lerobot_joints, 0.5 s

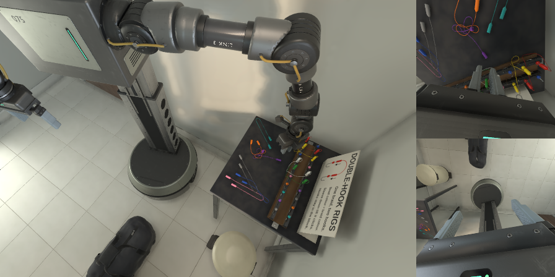R joints 114 4 -92 136 -72 16 -135, 313 -47 1188, 0 0 -100, 0 -100 0, 110. L joints -6 96 -89 79 9 14 128, 65 766 889, 5 4 -100, -58 81 0, 18. Torso joints 890. Base. Camera 524 557 1689, -47 -15 -87, -25 97 -3
{"right_j1.pos": 114.3, "right_j2.pos": 4.0, "right_j3.pos": -91.8, "right_j4.pos": 136.2, "right_j5.pos": -72.0, "right_j6.pos": 16.4, "right_j7.pos": -135.4, "right_grip.pos": 100, "left_j1.pos": -6.5, "left_j2.pos": 96.0, "left_j3.pos": -89.5, "left_j4.pos": 79.5, "left_j5.pos": 9.2, "left_j6.pos": 13.8, "left_j7.pos": 128.3, "left_grip.pos": 16, "t1.pos": 890.4, "forward.pos": 0.0, "left.pos": 0.0, "turn_left.pos": 0.0}

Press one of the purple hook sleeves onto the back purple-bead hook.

{"right_j1.pos": 114.3, "right_j2.pos": 4.0, "right_j3.pos": -91.8, "right_j4.pos": 136.2, "right_j5.pos": -72.0, "right_j6.pos": 16.4, "right_j7.pos": -135.5, "right_grip.pos": 100, "left_j1.pos": -6.2, "left_j2.pos": 94.6, "left_j3.pos": -94.4, "left_j4.pos": 85.5, "left_j5.pos": 18.3, "left_j6.pos": -3.4, "left_j7.pos": 148.2, "left_grip.pos": 16, "t1.pos": 890.4, "forward.pos": 0.0, "left.pos": 0.0, "turn_left.pos": 0.0}
